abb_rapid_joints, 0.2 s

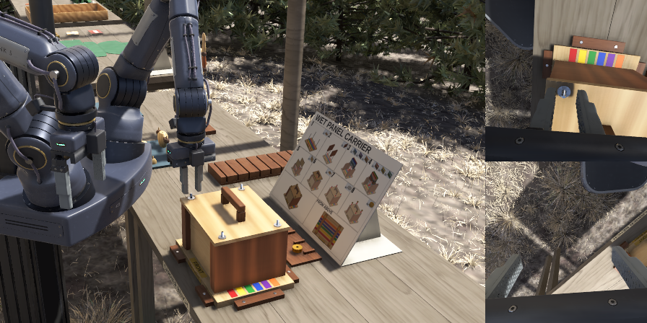R joints -15 -16 -28 115 -28 76 -7, 269 -372 1141, 0 0 -100, 0 100 0, 110. L joints -30 38 7 118 -32 41 16, 335 13 967, -1 0 -100, 73 68 0, 25. Torso joints 592. Base. Camera 800 -1221 1629, -24 88 -41, 96 27 2
T_ROB_R: MoveAbsJ [-14.7,-16.5,-28.3,115.3,-28.2,76.3,-6.7], vmax, fine, tool0;
T_ROB_R: g_MoveTo 110.0;
T_ROB_L: MoveAbsJ [-29.6,38.4,6.7,117.8,-32.1,41.0,15.7], vmax, fine, tool0;
T_ROB_L: g_MoveTo 24.7;
Set_torso [591.9];
Set_base [0.0,0.0,0.0];

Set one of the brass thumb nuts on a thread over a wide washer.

T_ROB_L: MoveAbsJ [-25.4,33.9,7.2,115.3,-29.6,46.4,11.1], vmax, fine, tool0;
T_ROB_L: g_MoveTo 34.7;
Set_base [0.0,0.1,0.0];
